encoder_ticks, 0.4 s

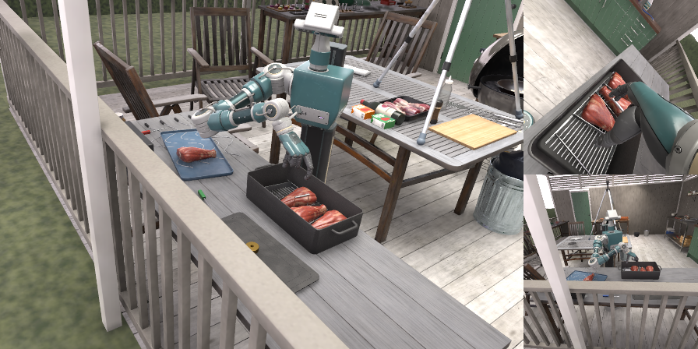R joints 62 30 -60 125 70 -79 13, 391 73 135, 0 1 -100, 30 95 1, 87, tips 15 -4 125, 24 98 126, 6 98 125, -10 41 61, -22 40 54. Torso joints 626. Base. Camera 1690 468 888, -80 -32 -50, -42 90 8
2756,2389,1371,3475,2842,1145,2194,87,15,-4,125,24,98,126,6,98,125,-10,41,61,-22,40,54,626,0,0,2048

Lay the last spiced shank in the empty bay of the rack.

2705,2630,1474,3568,2976,1186,2096,91,15,-6,125,24,99,126,6,100,125,-10,41,65,-22,40,57,625,0,0,2048
